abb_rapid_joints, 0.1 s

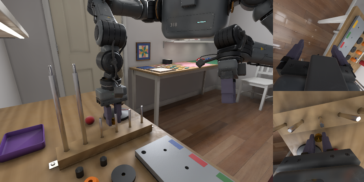R joints 90 14 -122 76 -59 7 -95, 536 -108 43, 0 0 -100, 93 -37 0, 25. L joints 0 43 -43 142 30 -108 111, 328 224 122, 31 18 -93, 95 -10 30, 94. Torso joints 423. Base. Camera 860 217 297, -78 -54 -31, -56 83 -2
T_ROB_R: MoveAbsJ [89.9,13.9,-121.6,75.7,-59.0,7.1,-94.6], vmax, fine, tool0;
T_ROB_R: g_MoveTo 25.2;
T_ROB_L: MoveAbsJ [-0.4,43.1,-42.9,142.0,29.6,-108.3,110.5], vmax, fine, tool0;
T_ROB_L: g_MoveTo 94.0;
Set_torso [423.3];
Set_base [0.0,0.0,0.0];

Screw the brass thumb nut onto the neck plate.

T_ROB_R: MoveAbsJ [96.2,16.0,-121.4,80.4,-61.4,10.5,-97.2], vmax, fine, tool0;
T_ROB_R: g_MoveTo 19.3;
T_ROB_L: MoveAbsJ [-0.5,43.1,-43.0,141.8,29.5,-108.1,110.6], vmax, fine, tool0;
Set_torso [424.7];
